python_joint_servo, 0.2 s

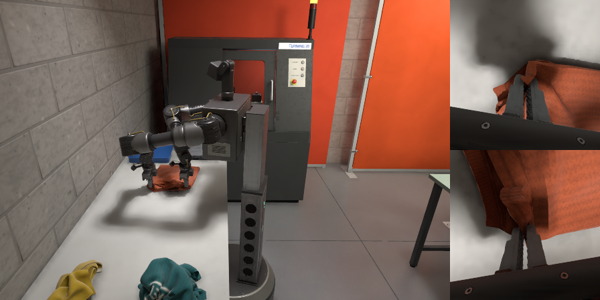R joints 83 -21 -121 106 -73 -10 30, 292 16 38, 4 -17 -98, 14 -97 17, 7. L joints 78 15 -107 91 -60 -12 -8, 500 68 33, 5 -17 -98, 15 -97 17, 6. Torso joints 796. Base. Camera -327 1499 934, 23 -89 -39, -97 -25 1
right.servo_j([1.454, -0.370, -2.119, 1.858, -1.274, -0.173, 0.517])
right.gripper.move(0.007)
left.servo_j([1.366, 0.258, -1.866, 1.587, -1.048, -0.206, -0.133])
left.gripper.move(0.006)
torso.move(0.796)
base.move(0.000, 0.000, 0.000)

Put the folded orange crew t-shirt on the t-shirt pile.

right.servo_j([1.466, -0.368, -2.105, 1.872, -1.277, -0.169, 0.517])
right.gripper.move(0.005)
left.servo_j([1.378, 0.265, -1.860, 1.605, -1.062, -0.201, -0.121])
left.gripper.move(0.005)
